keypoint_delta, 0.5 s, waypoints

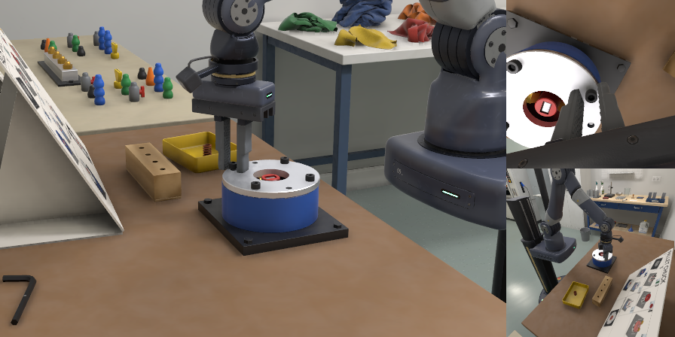R -27 382 1137, 0 100 0, -89 0 46, 20. Base. Camera 1329, 0 33 95, 100 0 0

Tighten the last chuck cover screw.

R500500500497500541503500458 B500500500
